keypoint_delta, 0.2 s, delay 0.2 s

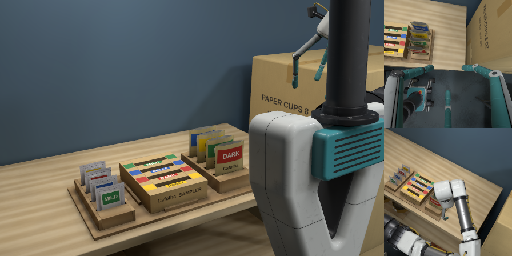R 321 223 966, -11 93 36, 99 8 10, 84, tips 0 -49 199, 42 24 199, -42 24 199. Camera 538, 0 33 94, 100 0 0

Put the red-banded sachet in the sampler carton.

R490524555439462388396514493t500500500i500500500m500500500
